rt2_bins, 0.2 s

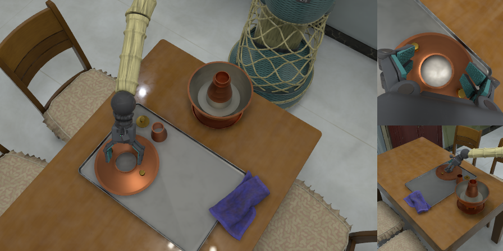R 1045 -578 857, 66 9 -74, 14 -99 0, 108. Camera 1433 -250 2181, -40 -8 -91, -21 98 0

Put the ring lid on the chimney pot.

0 131 128 120 128 128 128 9
